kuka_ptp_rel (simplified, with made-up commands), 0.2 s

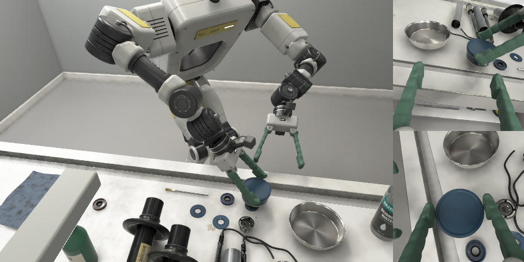R joints -29 139 38 89 -18 10 -70, 782 -309 908, 51 37 -78, 58 -81 0, 89. L joints 97 6 -70 80 -25 -33 -109, 744 -183 912, 61 -66 -43, -73 -68 2, 124. Torso joints 329. Camera 1191 -752 1572, -68 41 -61, 55 83 -5

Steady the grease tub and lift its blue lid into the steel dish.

R: PTP_REL {A1 -4.59, A2 2.59, A3 6.09, A4 -6.22, A5 -2.49, A6 3.34, A7 -3.66}
R: GRIP(71.0)
L: PTP_REL {A1 0.09, A2 0.03, A3 0.09, A4 0.14, A5 -0.14, A6 -0.09, A7 0.09}
SET_torso({t1 -1.0})
